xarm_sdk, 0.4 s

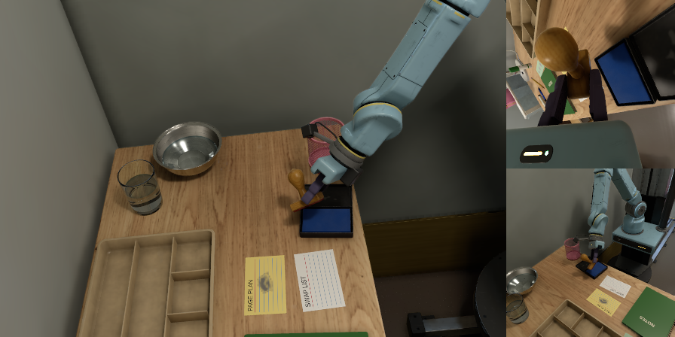R 633 34 844, 65 25 -72, -40 -69 -61, 29. Camera 685 770 1659, 5 -71 -70, -99 4 -12
arm.set_servo_cartesian([633.1, 34.1, 843.9, -139.8, -20.1, -46.5])
arm.set_gripper_position(343)

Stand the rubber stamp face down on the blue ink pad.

arm.set_servo_cartesian([609.7, 33.6, 838.5, -148.1, -42.3, -37.6])
arm.set_gripper_position(2)
